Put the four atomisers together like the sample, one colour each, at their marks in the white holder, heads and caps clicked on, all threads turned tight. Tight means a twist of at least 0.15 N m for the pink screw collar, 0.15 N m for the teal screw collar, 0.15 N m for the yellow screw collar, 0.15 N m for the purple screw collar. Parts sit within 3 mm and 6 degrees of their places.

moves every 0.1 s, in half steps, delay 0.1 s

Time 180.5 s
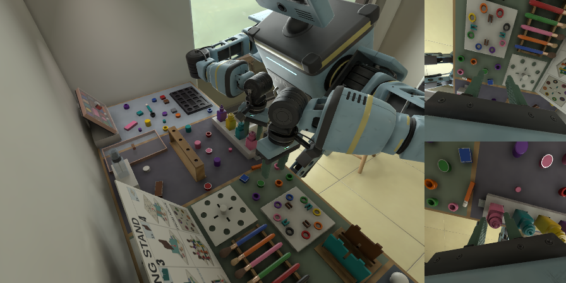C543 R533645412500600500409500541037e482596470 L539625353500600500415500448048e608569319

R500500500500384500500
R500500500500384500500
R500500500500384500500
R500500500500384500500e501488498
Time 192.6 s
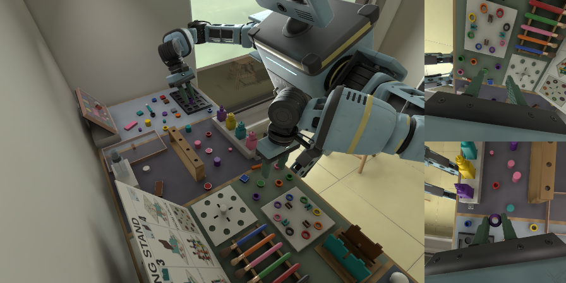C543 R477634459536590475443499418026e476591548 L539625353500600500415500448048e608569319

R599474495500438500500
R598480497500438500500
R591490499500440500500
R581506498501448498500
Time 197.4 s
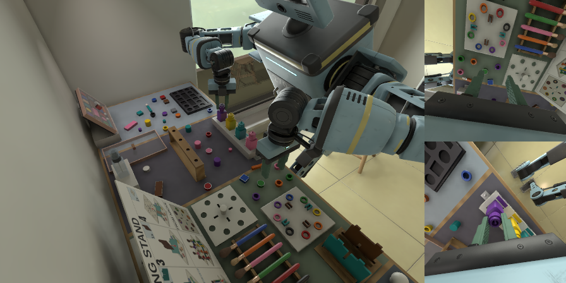C543 R505643457500600500600500503026e470592526 L539625353500600500415500448048e608570319

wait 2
R500502500500500500490
R500504500
hold
R500504500500508500500
R500504500500546500500e499498504
R500504500500588500500
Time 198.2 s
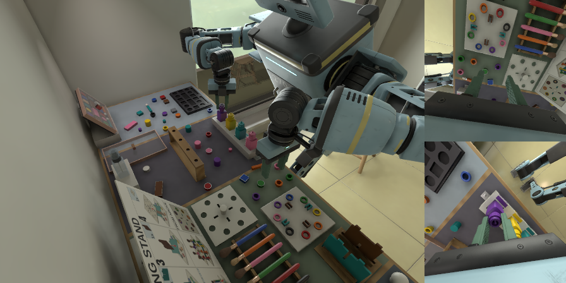C543 R505643457500600500600500497026e470592526 L539625353500600500415500448048e608570319

R500506500500610500500
R500506500500614500500
R500506500500614500500e499502502
R500506500500614500500
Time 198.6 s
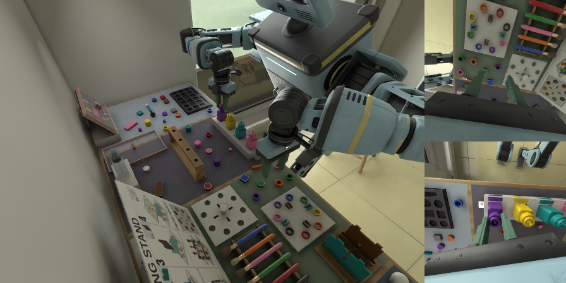C543 R505643457500600500567500426026e470593526 L539625353500600500415500448048e608569319

R500504500500612500500
R501506498500614500500
R501506498500614500500
R501506498498614499500e502506501
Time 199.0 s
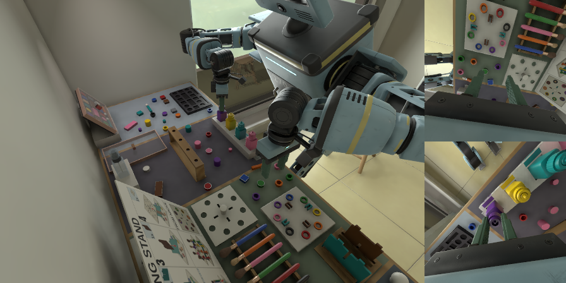C543 R505643457499600500489500401026e470593526 L539625353500600500415500448048e608569319

R501506498498612499500
R501506498499612498500
R501506498498614499500e499502502
R501506498498614499500
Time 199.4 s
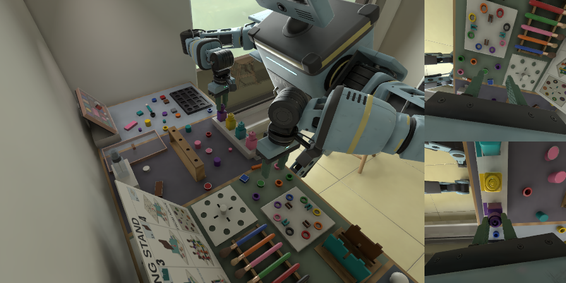C543 R505643458500600500419500442026e470594526 L539625353500600500415500448048e608569319

R501506498498614499500
R501506498498614499500
R501506498498614499500
R501504496498614499500
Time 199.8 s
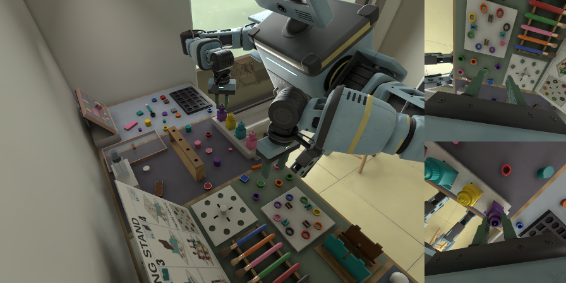C543 R505644458499600500402499522026e470595526 L539625353500600500415500448048e608570319

R501504498498614499500e502504501
R499506498498614499500
R499506498498614499500
R499504498500614500500
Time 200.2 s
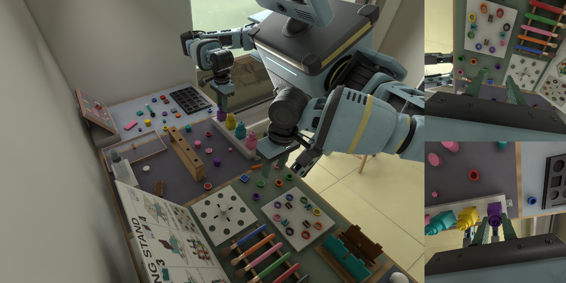C543 R505644458500600500452500588026e470596526 L539625353500600500415500448048e608569319

R499504498500614500500e500504500
R501506498499614502500
R500506500499614502500
R500506500498606499500
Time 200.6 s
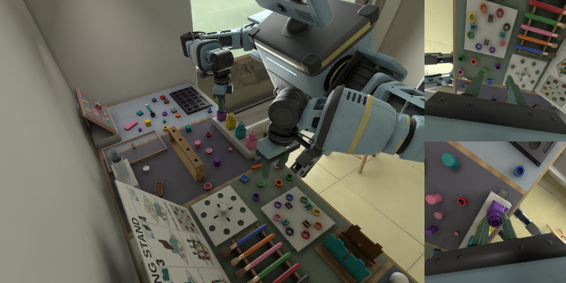C543 R505644457500600500543500590026e470598525 L539625353500600500415500448048e608569319

R500504500498568499500
R500504500500524500500
hold
hold
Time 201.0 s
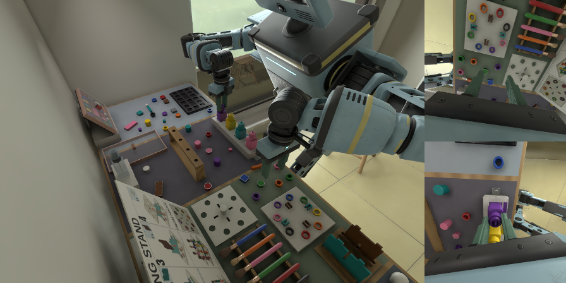C543 R505644457500600500568500574026e470599526 L539625353500600500415500448048e608569319

R500504500500500500511
hold
hold
hold
R500500500500474500500e500492500
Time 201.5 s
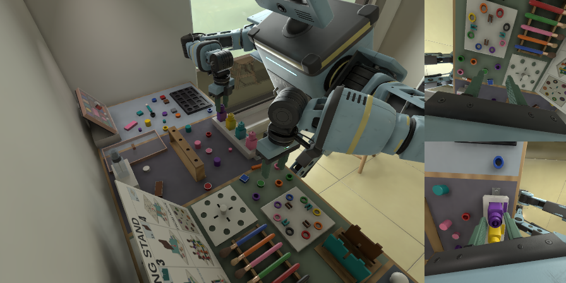C543 R505644457500600500568500574037e470599526 L538625353500600500415500448048e608569319

R500500500500428500500
R500500500500394500500
R500500500500384500500
R500498500500382500500e498490501
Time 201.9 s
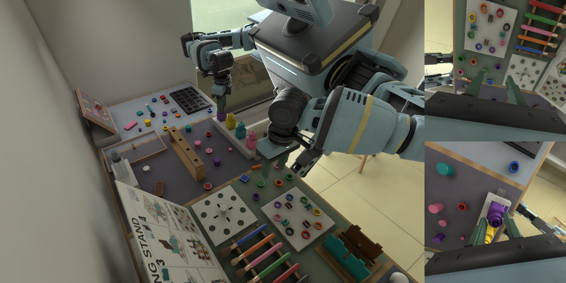C543 R505644457500600500528500596037e470598526 L539625353500600500415500448048e608569319

R500498500500382500500
R500498500500382500500
R500498500500382500500e500494500
R500498500500382500500
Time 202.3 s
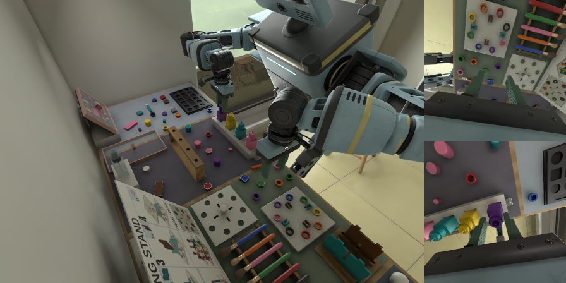C543 R505644457500600500443500582037e470597526 L539625353500600500415500448048e608569319

R500500500500382500500
R500500500500382500500e500494500
R500500500500382500500
R500498500500384500500
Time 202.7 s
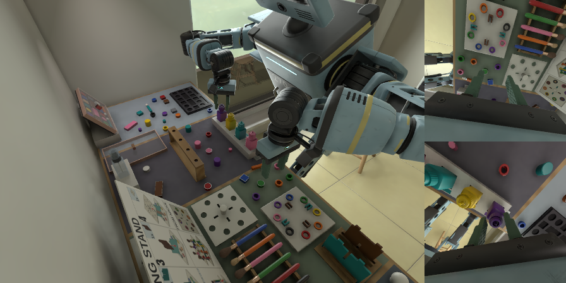C543 R505644457500600500400500496037e470595526 L538625353500600500415500448048e608569319

R500500500500382500500e498490501
R500500500500382500500
R500500500500384500500
R500500500500382500500
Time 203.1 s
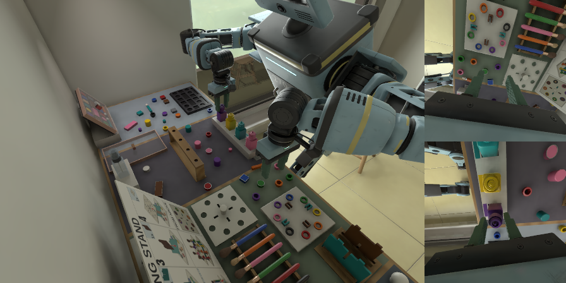C543 R505644457500600500431500428037e470594526 L539625353500600500415500448048e608570319

R500500500500382500500
R500500500500382500500e501492498
R500500500500382500500
R500500500500382500500
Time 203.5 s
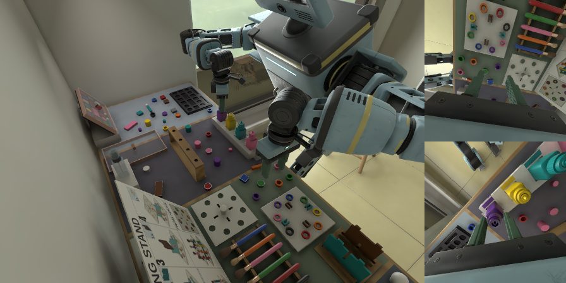C543 R505644457500600500512500401037e470594526 L538625353500600500415500448048e608569319

R500500500500382500500e501496498
R500500500500408500500
R500500500500456500500
R500500500500490500483
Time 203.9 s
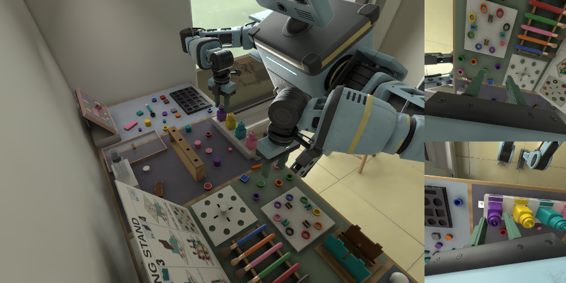C543 R505644457500600500580500441037e470593526 L538625353500600500415500448048e608569319

hold
hold
hold
R500500500498524499500
